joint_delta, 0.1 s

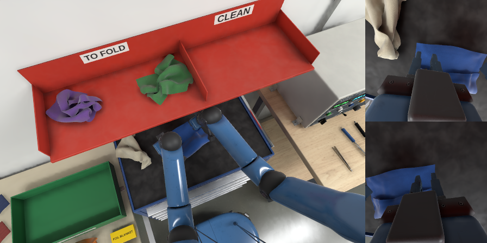R joints -17 24 78 0 -76 1, 653 -42 61, 42 12 -90, 28 -96 0, 26. L joints -14 16 91 -11 -87 28, 602 133 61, 38 11 -92, 27 -96 0, 26. Torso joints 841. Base. Camera 238 157 991, 42 -14 -90, -37 -93 -2

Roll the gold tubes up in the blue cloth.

R502532433502529499500 L512523450507522493500
